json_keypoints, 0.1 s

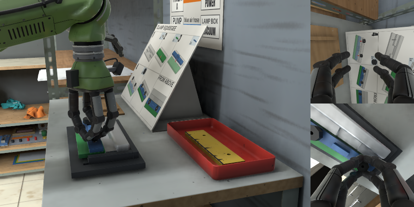R 422 -166 930, 0 0 -100, 56 -83 0, 0, tips 20 -2 146, 18 8 146, -18 4 145, -18 -3 146. L 559 279 1023, 69 12 -71, 72 -9 68, 55, tips 18 35 146, 18 -35 147, -18 -35 146, -18 35 147. Base. Camera 330 -816 1155, 32 91 -25, 94 -33 -2
{"right": {"points": [422.0, -165.9, 1050.2, 416.2, -157.9, 930.2, 427.4, -174.4, 930.2], "thumb": [19.9, -2.2, 146.1], "index": [18.4, 8.0, 146.1], "middle": [-18.4, 3.8, 145.0], "ring": [-18.4, -2.8, 146.0]}, "left": {"points": [475.9, 264.7, 1108.2, 585.8, 275.4, 1048.1, 531.8, 282.4, 997.0], "thumb": [18.2, 35.2, 146.3], "index": [18.4, -35.4, 146.6], "middle": [-18.4, -35.3, 146.5], "ring": [-18.4, 35.3, 146.8]}, "base": [0.0, 0.0, 0.000]}

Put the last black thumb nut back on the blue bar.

{"right": {"points": [422.1, -166.4, 1049.6, 416.7, -158.0, 929.6, 426.7, -175.3, 929.6], "thumb": [18.5, 6.8, 141.8], "index": [18.4, -7.0, 139.0], "middle": [-18.4, -7.1, 139.2], "ring": [-18.4, 10.8, 139.4]}, "left": {"points": [476.2, 264.3, 1108.1, 586.1, 275.0, 1048.1, 532.1, 282.1, 997.0], "thumb": [18.3, 34.7, 146.4], "ring": [-18.4, 34.8, 146.9]}}
